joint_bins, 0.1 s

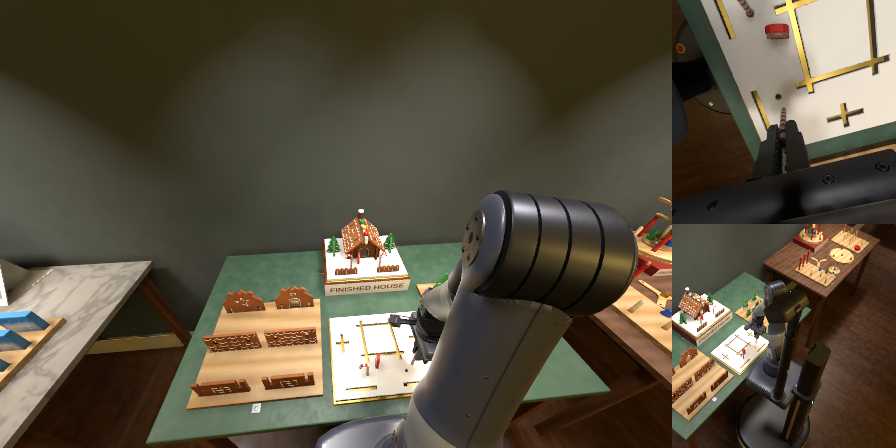R joints 26 22 126 0 32 -114, 298 -117 119, 0 -1 -100, 100 -3 0, 8. Torso joints 580. Base. Camera 27 144 782, 81 -9 -59, -11 -99 0

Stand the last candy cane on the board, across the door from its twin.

126 132 129 128 122 130 15 128 128 128 128
